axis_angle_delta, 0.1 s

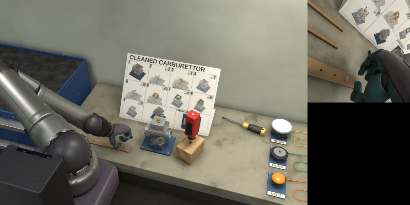R 442 22 29, -4 -25 -97, 96 -26 3, 6, tips 17 32 106, 18 62 107, 6 43 74, -10 40 66, -22 39 59. Base. Camera -445 -399 1097, 72 23 -65, 30 -95 0

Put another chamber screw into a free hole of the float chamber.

position: 0.2 0.7 -1.3; gripper: 0.6; thumb: 0.0 0.0 0.0; index: 0.0 -0.1 0.0; middle: 0.0 0.0 0.0; ring: 0.0 0.0 0.0; little: 0.0 0.0 0.0
base: 0.0 0.0 0.0
